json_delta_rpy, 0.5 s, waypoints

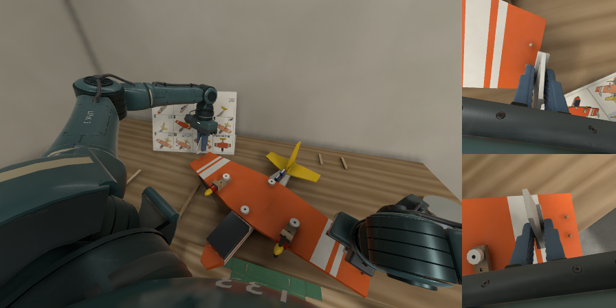R 386 -48 127, 51 -3 -86, -3 -100 1, 15. L 425 495 114, -24 1 -97, 4 100 0, 15. Base. Head 40 38. Camera 95 56 495, 60 51 -62, 65 -76 0

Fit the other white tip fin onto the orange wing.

{"right": {"position": {"x": -5.0, "y": -5.6, "z": -12.2}, "rotation": {"roll": -0.2, "pitch": 0.4, "yaw": -0.5}}, "left": {"position": {"x": 0.1, "y": -0.1, "z": 0.0}}, "base": {"forward": 0.0, "left": -0.1, "turn_left": 0.0}, "head": {"pan": -0.1, "tilt": 0.0}}
